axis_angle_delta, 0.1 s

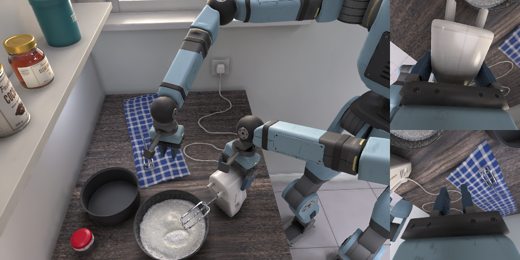R 710 -390 176, 0 0 -100, 63 -78 0, 26. L 595 -204 154, 26 2 -97, 9 -100 0, 86. Camera 982 139 842, -41 -59 -70, -81 59 -2

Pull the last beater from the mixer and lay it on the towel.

right position: 0.2 4.7 1.9; rotation: 0.00 0.00 -1.00 7.5
left position: 0.0 0.0 0.0; gripper: 7.5
